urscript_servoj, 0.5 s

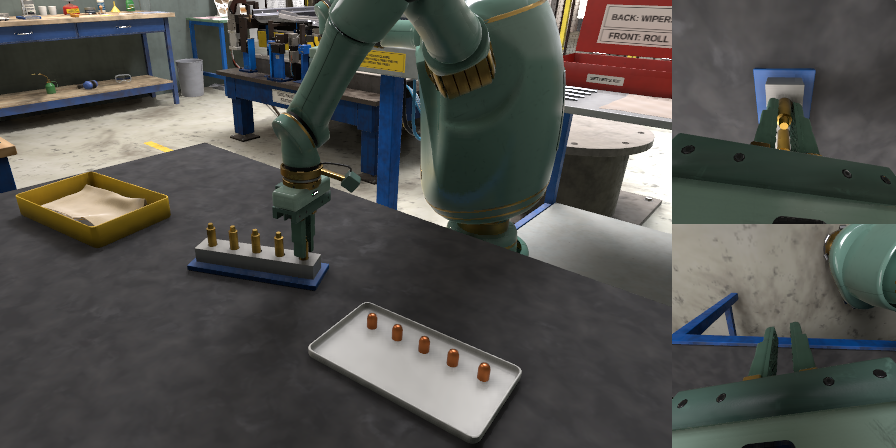R joints 97 59 -69 130 142 -130 49, 420 -238 194, 1 0 -100, -94 35 -1, 16. L joints -9 127 -17 127 106 -40 27, 370 423 61, 1 1 -100, 36 93 1, 15. Torso joints 193. Base. Camera 204 1190 486, 13 -89 -44, -99 -14 0
servoj([1.6879, 1.0230, -1.1996, 2.2692, 2.4762, -2.2653, 0.8482]) # right
rq_move(217) # right
servoj([-0.1596, 2.2220, -0.3053, 2.2185, 1.8527, -0.7062, 0.4642]) # left
rq_move(220) # left
set_torso([0.193])
set_base([0.000, 0.000, 0.0000])

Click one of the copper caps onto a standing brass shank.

servoj([-0.1509, 2.2248, -0.3079, 2.2201, 1.8634, -0.7104, 0.4581]) # left
rq_move(181) # left
set_base([0.000, 0.000, -0.0001])
